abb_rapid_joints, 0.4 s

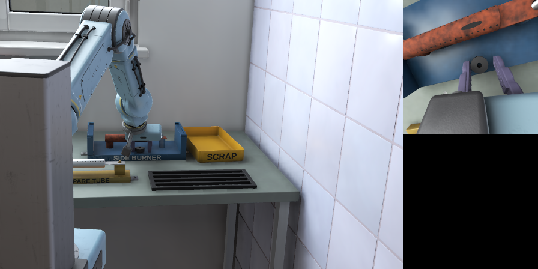R joints 10 56 3 82 20 16 -42, 754 -77 37, 50 5 -86, 13 -99 1, 38. Torso joints 492. Base. Camera -752 -306 527, 96 2 -28, 3 -100 5
MoveAbsJ [9.9,56.1,2.6,82.1,19.8,15.5,-42.2], vmax, fine, tool0;
g_MoveTo 37.7;
Set_torso [492.2];
Set_base [0.0,0.0,0.0];

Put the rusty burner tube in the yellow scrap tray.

MoveAbsJ [7.1,53.8,-0.6,82.2,19.9,17.8,-39.3], vmax, fine, tool0;
g_MoveTo 37.6;
